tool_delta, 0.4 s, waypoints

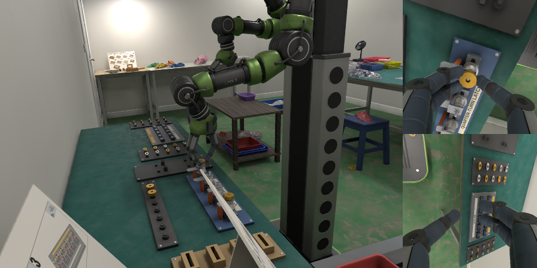R 52 201 1296, -42 88 -22, -78 -48 -40, 26, tips 0 -22 145, 12 21 147, -12 21 147. L -20 380 889, -9 100 -2, 87 9 49, 16, tips 0 16 145, 12 -17 147, -12 -16 146. Base. Camera 450, -2 31 95, 100 6 0

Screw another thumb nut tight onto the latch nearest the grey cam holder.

R500500500500500500499t500501500i500500500m500500500 L498498499494503612486t500491497i500507497m500507498 B500500499
